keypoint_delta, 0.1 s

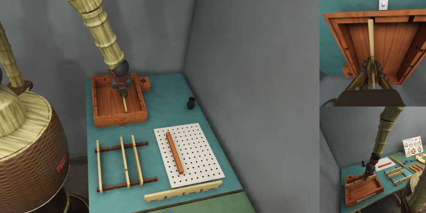R -132 787 930, -3 88 47, -96 10 -24, 8. Base. Camera 1743, 5 68 73, 100 -8 0

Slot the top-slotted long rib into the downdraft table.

R500506501492501497508499501 B500500500
